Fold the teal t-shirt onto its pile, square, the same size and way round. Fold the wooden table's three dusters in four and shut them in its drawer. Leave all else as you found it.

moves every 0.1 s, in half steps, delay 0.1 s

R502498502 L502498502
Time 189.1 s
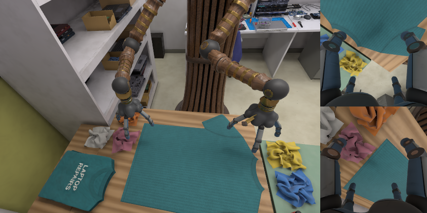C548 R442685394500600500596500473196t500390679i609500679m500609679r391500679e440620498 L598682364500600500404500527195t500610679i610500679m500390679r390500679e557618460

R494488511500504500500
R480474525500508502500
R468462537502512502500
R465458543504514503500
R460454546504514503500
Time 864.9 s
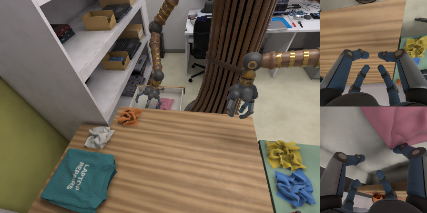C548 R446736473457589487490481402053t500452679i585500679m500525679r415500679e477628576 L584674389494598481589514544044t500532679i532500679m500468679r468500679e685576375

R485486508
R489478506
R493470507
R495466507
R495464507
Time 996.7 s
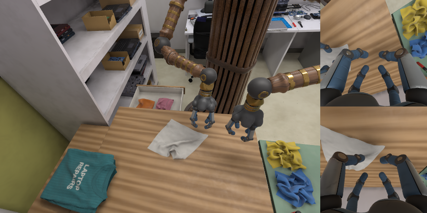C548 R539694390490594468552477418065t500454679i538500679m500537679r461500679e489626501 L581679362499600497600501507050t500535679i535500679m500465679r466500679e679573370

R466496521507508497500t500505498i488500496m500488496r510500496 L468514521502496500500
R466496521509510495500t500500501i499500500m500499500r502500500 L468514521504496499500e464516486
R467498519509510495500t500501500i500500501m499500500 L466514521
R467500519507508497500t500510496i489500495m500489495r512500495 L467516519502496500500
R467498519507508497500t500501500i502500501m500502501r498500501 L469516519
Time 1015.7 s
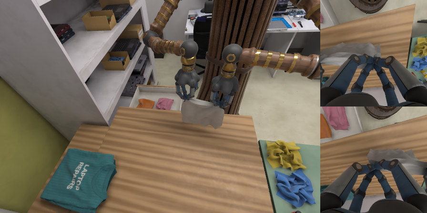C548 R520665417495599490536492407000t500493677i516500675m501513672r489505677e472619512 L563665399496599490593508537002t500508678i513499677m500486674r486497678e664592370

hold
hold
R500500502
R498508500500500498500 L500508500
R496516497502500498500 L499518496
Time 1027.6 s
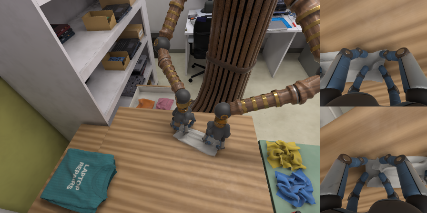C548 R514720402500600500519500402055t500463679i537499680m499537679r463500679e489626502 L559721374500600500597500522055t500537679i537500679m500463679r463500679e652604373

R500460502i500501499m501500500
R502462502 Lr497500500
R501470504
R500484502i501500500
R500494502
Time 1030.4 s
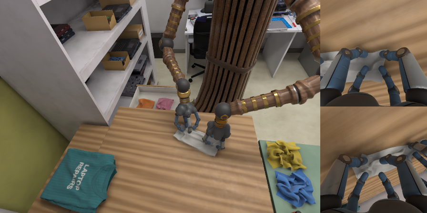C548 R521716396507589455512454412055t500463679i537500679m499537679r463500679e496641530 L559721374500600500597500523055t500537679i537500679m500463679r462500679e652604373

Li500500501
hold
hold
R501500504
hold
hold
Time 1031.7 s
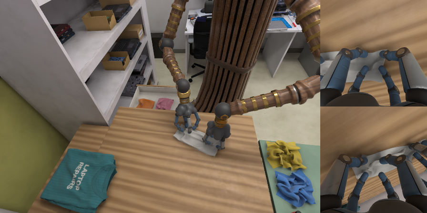C548 R521717397507589455512454412055t500463679i537500679m499537679r463500679e496641530 L559721374500600500597500523055t500537679i537500679m500463679r463500678e652604373

R493500507
R492500509 Lr499500501
R491500509
R491500507
R489500506
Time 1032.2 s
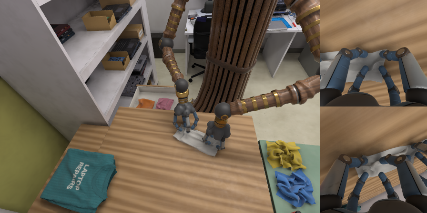C548 R519717398507589455512454412054t500464678i537500679m499537679r463500679e496641532 L559721374500600500597500523055t500537679i537500679m500463679r463500679e652604373

R489500508t500498501
R489500508
R491500509
R491500509t500497501
R491502509
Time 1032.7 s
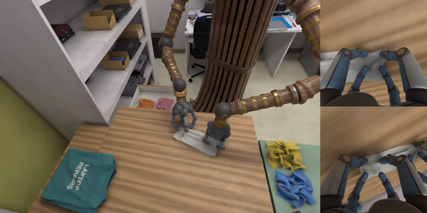C548 R516717399507589455512454412053t500464678i537500679m499537679r463500679e495641533 L559721374500600500597500523055t500537679i537500679m500463679r463500679e652604373

R491502507
R493500507t500496501 Li500501500
R493500507
Rt500495502
R497500504
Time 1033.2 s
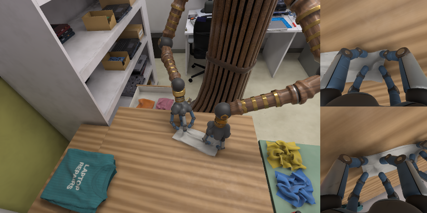C548 R514718401507589455512454412053t500464678i537500679m499537679r463500679e494641535 L559721374500600500597500523055t500537679i538500679m500463679r463500679e652604373

Lt500500501m501500500
Rt500495502
Rt500494502 Li499500500
R499488504 L500492502
R499466504 L500476502
R500454502500498500500 L502464502m499500500
R500456502502496502500t500503499 L504460503t500500499r501500500
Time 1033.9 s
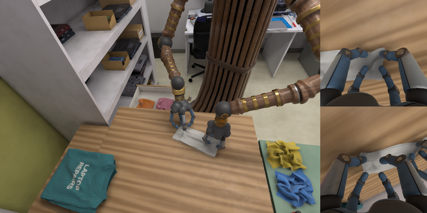C548 R514713401507589455512454412059t500459680i537500679m499537679r463500679e494641536 L559718374500600500597500522055t500537680i537500679m501463679r462500679e652603373

R502462500505490505500t500504499 L506460503
R502466498507482507500 L506462501498502502500
R504470499509478508500 L508464499498504502500
R505470497511478508500 L512464498496506499500
R507470495511478510500 L517464495496506501500
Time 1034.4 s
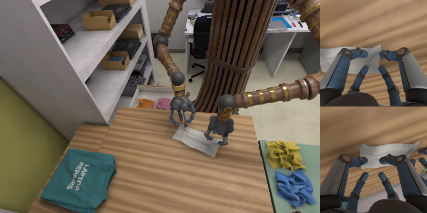C548 R514704400507592462528461412055t500462679i537500679m499537679r463500679e487636530 L561708373499600498598501520055t500537679i537500679m500463679r463500679e657598371

R509472493513476510500 L523464494496506501500
R511474494513476510500e467458440 L530464491496506501500
R511474492511476510500 L534466487496508501500e528462492
R514478490511476510500 L539468486496508499500
R516480486513476508500 L541470484496506499500
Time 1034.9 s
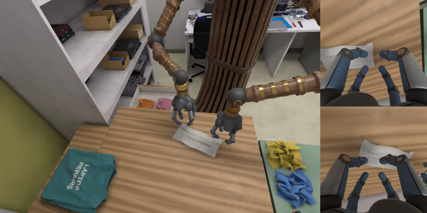C548 R517697398505596474550475417055t500462679i537500679m499537679r463500679e478626516 L569698370498600494599503514055t500537679i537500679m500463679r463500679e665589370

R518482487513476508500 L545472483496506501500
R518482487511476510500 L550474480494506501500
R518486487511478510500 L550478480496506501500
R521488485509480508500 L550482480496506501500
R521492485509480508500 L552486480496504499500
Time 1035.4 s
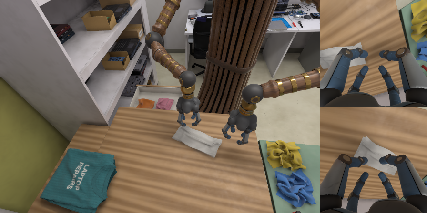C548 R522693394501599486569489429055t500462679i537500679m499537679r463500679e477616500 L582692363496599490600505508055t500537679i537500679m500463679r463500679e678579372

R518494487509482508500 L550488480496504499500
R516496486507484507500 L548490479496504499500
R516496488507484507500 L545492483498504500500
R511496494505488505500 L532496489
L513498496
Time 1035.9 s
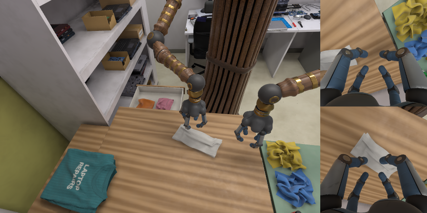C548 R527692390496600494581499441055t500462679i537500679m499537679r463500679e481610487 L595689357496599487600505504055t500537679i537500679m500463679r463500679e689571376

L500498502498500500500
R499500504
L499498504
Rt500496501i507500503m501505501r493500503
Rt500477506i530500506m501524506r470500506
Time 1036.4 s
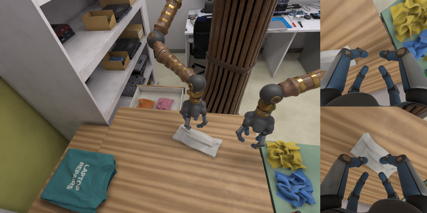C548 R527692389496600494581500442055t500462679i537500679m500537679r463500679e482609486 L595689357496599487600505503055t500537679i537500679m500463679r463500679e690571376

Rt500450505i563500502m500549505r437500502
Rt500442499i588500484m500559499r412500484
Rt500454494i569500480m500549494r431500480
Rt500475494
Ri516500489r484500489
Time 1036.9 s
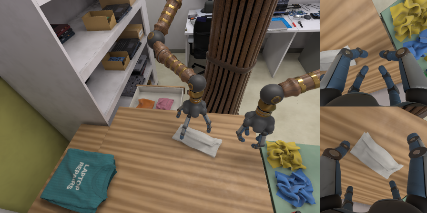C548 R527692389496600494581500442188t500396681i630500670m500602681r370500670e482609486 L595689357496599487600505504055t500537679i537500679m500463679r463500679e690571376

Ri512500490r487500490
Ri510500492
Rt500507500m500498500
R502500500t500513500m500492500
R502504498t500512500m500489500
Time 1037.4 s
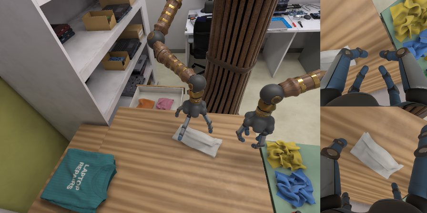C548 R527692389496600494581500442194t500395679i646500657m500607679r355500658e482609486 L595689357496599487600505503055t500537679i537500679m500463679r463500679e690571376

R503504496t500509500m500489500
R505504497t500506500m500490500
R505506497500498498500t500504500m500489500
R505506497t500504500m500489500
R505506497t500506500m500489500
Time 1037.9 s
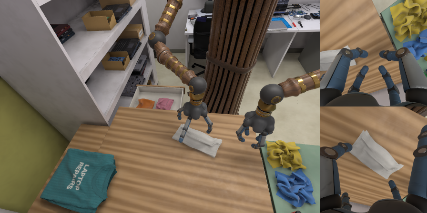C548 R528694387497600494582499442162t500408679i646500657m500589679r354500658e483609485 L595689357496599487600505503055t500537679i537500679m500463679r463500679e690571376

R505506497502500500500t500507500m500489500
R503508496502498500500t500508500m500489500
R505506495t500508500m500489500
R505508495t500508500m500489500
R505508497t500508500m500488500
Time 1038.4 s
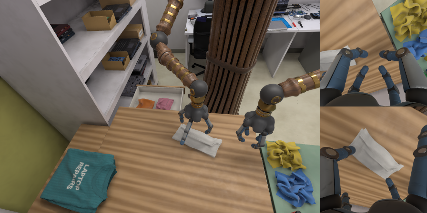C548 R529696386497600496582500443134t500420679i646500657m500572679r354500658e486609482 L595689357496599487600505503055t500537679i537500679m500463679r463500679e690571376

R503508496500498498500t500508500m500488500
R503508496t500508500m500488500
R505508497t500509500m500487500
R507510497500498500500t500511500m500487500
R505510497t500512500m500487500
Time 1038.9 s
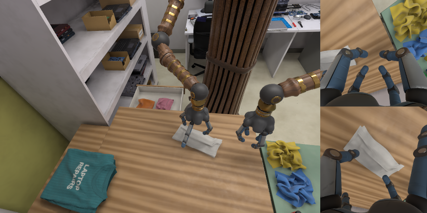C548 R530699384498600496583500444102t500433679i646500657m500554679r354500658e489609480 L595689357496599487600505503055t500537679i537500679m500463679r463500679e690571376

R503508496502500500500t500512500m500487500e513490484
R503510496502500498500t500513499m500494499
R505510497500498498500t500513499m500493499
R502510498500498500500t500513500
R502508498500498500500t500511500
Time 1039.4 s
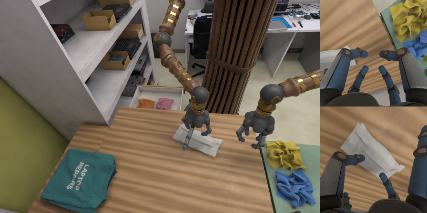C548 R531703382499600498584500445067t500454679i646500657m500540679r354500658e491608478 L595689357496599487600505503055t500537679i537500679m500463679r463500679e690571376

R502510498t500505498i499500501m500489497r501500501
R504510499t500501500i499500500m500499500r500500499
R502510500500498498500t500504499m500496499
R502510500502498498500t500513496i497500502m500487494r503500502
R502510500t500501501i504500497m500503501r497500497
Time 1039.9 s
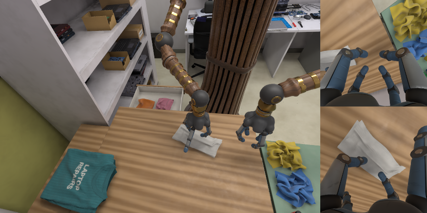C548 R532706381500600499584500446050t500463678i641500662m500533677r358500661e494609476 L595689357496599487600505503055t500537679i537500679m500463679r463500679e690571376

R502510500i505500496r495500496
R502510500500498500500i505500496m500510504r491500492
R500510502i504500496r495500496
R500510502r497500497
R499510504i503500497
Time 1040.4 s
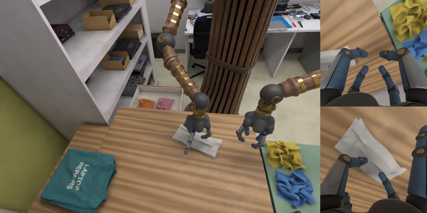C548 R532709380500600500585500447054t500463679i643500660m500537679r355500659e497609475 L595689357496599487600505503055t500537679i537500679m500463679r463500679e690571376

R499510504i503500497
R500510502
R502508502
R502508502i503500497
R500508502500500500500
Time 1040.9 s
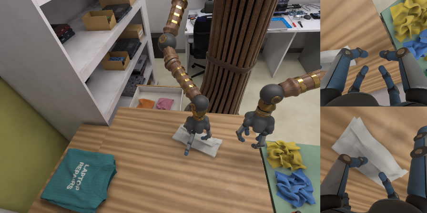C548 R532713380500600500585500447055t500463679i642500661m500537679r354500657e498610475 L595689357496599487600505503055t500537679i537500679m500463679r463500679e690571376

R497508504i503500497
R499508504i503500497
R501508504i503500497
R502508502i503500497
R500506502i506500494
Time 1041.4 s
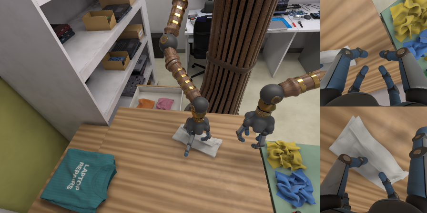C548 R532716380500600500585500447055t500463679i639500663m500537679r354500657e500610474 L595689357496599487600505503055t500537679i537500679m500463679r463500679e690571376

R499506504
R499506504
hold
hold
hold
R501504504
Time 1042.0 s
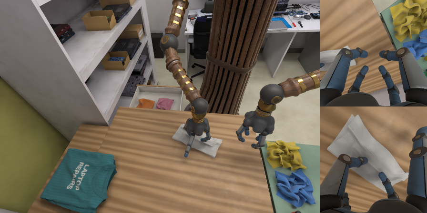C548 R532717380500600500585500447055t500463679i640500663m500537679r354500657e501611474 L595689357496599487600505503055t500537679i537500679m500463679r463500679e690571376

R501510504500498500500
R499512504
R499512504
hold
hold
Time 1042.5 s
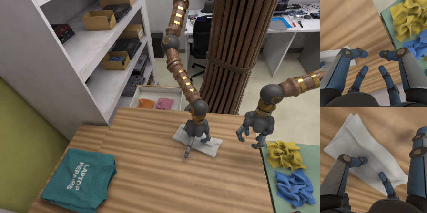C548 R532721381500600500586500448055t500463679i640500663m500537679r354500657e503611474 L595689357496599487600505503055t500537679i537500679m500463679r463500679e690571376

hold
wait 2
R502502502
R502504502
R499504504
R499504504
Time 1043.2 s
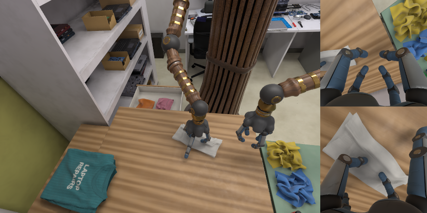C548 R532721380500600500586500448055t500463679i640500663m500537679r354500657e503612474 L595689357496599487600505503055t500537679i537500679m500463679r463500679e690571376

hold
R501506504
hold
R499504504
R499504504500500498500
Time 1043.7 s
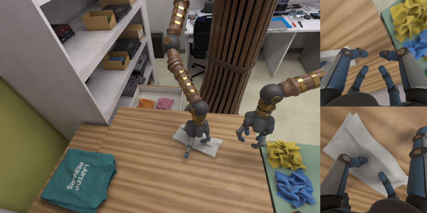C548 R532721380499600500586501448054t500463679i640500663m500537678r354500657e504612473 L595689357496599487600505503055t500537679i537500679m500463679r463500679e690571376

Rm500501501
hold
R499506504
hold
Rt500499500
Rm500502500
Rm500502501
Rt500502501m500499501
Rt500503501m500496501
Rt500504500
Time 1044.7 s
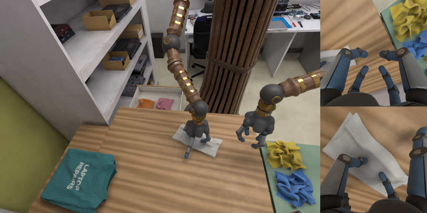C548 R532721380500600500586500448053t500464679i640500663m500536679r354500657e504611473 L595689357496599487600505503055t500537679i537500679m500463679r463500679e690571376

Rt500505500m500495500
Rt500505500m500495500
R499504506t500504500m500495500
Rt500504500m500495500
Rt500504500m500495500
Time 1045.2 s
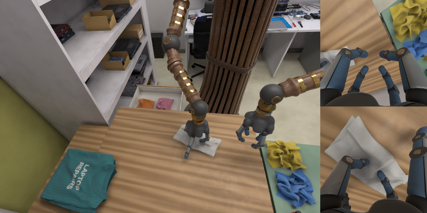C548 R532721380500600500586500448039t500471678i640500663m500529679r354500657e504612473 L595689357496599487600505503055t500537679i537500679m500463679r463500679e690571376

R501506504m500496500
Rt500503501m500496501
Rt500503501m500496501
R499504506t500503501m500496501
Rt500504500m500495500
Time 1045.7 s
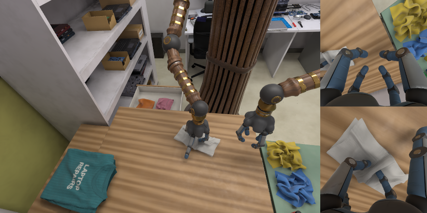C548 R532721380500600500586500448025t500477679i640500663m500522679r354500657e504612473 L595689357496599487600505503055t500537679i537500679m500463679r463500679e690571376

Rt500504500m500495500
Rt500504500m500495500
R499506504t500504500m500496500
Rt500503501m500496501
Rt500503501m500496501
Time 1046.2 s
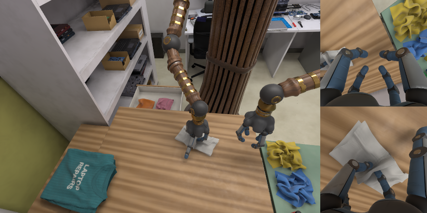C548 R532722380500600500586500448010t500485678i640500663m500514678r354500657e504612473 L595689357496599487600505503055t500537679i537500679m500463679r463500679e690571376

Rt500503501m500496501
Rt500504500m500495500
R499504506t500502500m500494501
R499506506t500510494i504500496m500484490r503500503
Rt500522486i501500499m500469477r507500506
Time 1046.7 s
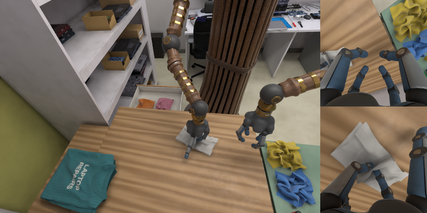C548 R532721380500600500586500448002t500487680i640500663m500508680r354500657e504612473 L595689357496599487600505503055t500537679i537500679m500463679r463500679e690571376

R499506506t500531479i497500502m500459465r507500506
Ri495500504m500459466r508500506
Ri495500503r508500506
Ri497500502r508500506
Ri498500501r508500505
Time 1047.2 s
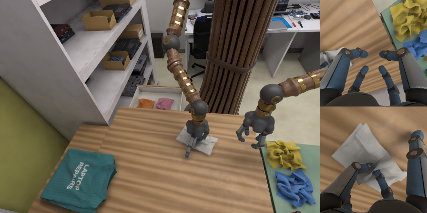C548 R532721380500600500586500448000t500489679i630500670m500509679r365500667e504612473 L595689357496599487600505503055t500537679i537500679m500463679r463500679e690571376

Rr508500505
Rr508500505
Ri504500498r508500505
hold
hold
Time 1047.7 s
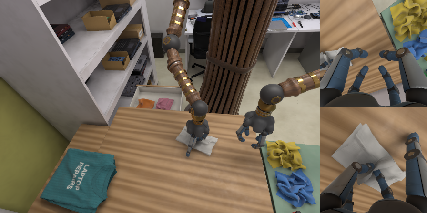C548 R532721380500600500586500448000t500489679i627500673m500509679r377500674e504612473 L595689357496599487600505503055t500537679i537500679m500463679r463500679e690571376

Ri501500499
Ri499500501
Ri497500501
hold
Ri498500501
Ri495500503
Ri494500503
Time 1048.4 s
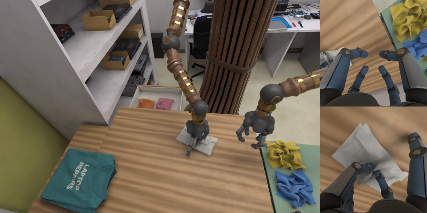C548 R532721380500600500586500448000t500489679i626500673m500509679r379500676e504612473 L595689357496599487600505503055t500537679i537500679m500463679r463500679e690571376

Ri496500502
Ri498500501
Ri497500501
Ri498500501
Ri498500501
Ri498500501
R499498506
R499492506
R499484504
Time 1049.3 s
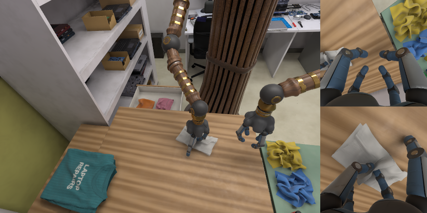C548 R532721380500600500586500448000t500489679i617500677m500509680r379500676e503612474 L595689357496599487600505503055t500537679i537500679m500463679r463500679e690571376

R501476504i499500500
R499474504
R499474504
R500474502
R502474502
